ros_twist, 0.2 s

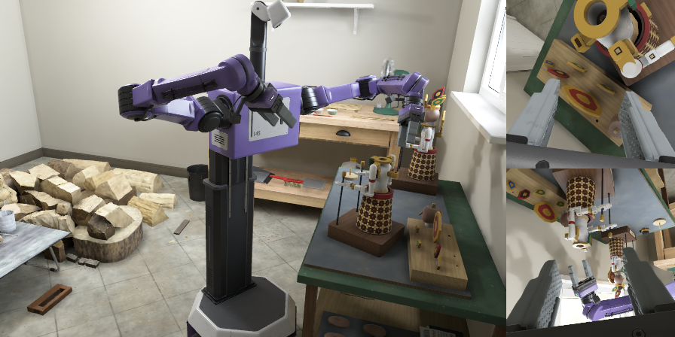R 430 -219 490, 7 74 -67, -99 -2 -13, 61. L 531 279 374, 24 -42 -87, -73 52 -45, 60. Base. Camera 1241 -988 750, -73 60 -34, 63 78 3

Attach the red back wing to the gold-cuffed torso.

right_twist: {linear: {x: 0.000, y: 0.000, z: 0.000}, angular: {x: 0.00, y: 0.00, z: 0.00}}
right_gripper: {position: 0.061}
left_twist: {linear: {x: 0.132, y: 0.056, z: -0.126}, angular: {x: -0.37, y: 0.59, z: 1.34}}
left_gripper: {position: 0.060}
cmd_vel: {linear: {x: 0.000, y: 0.000}, angular: {z: 0.00}}
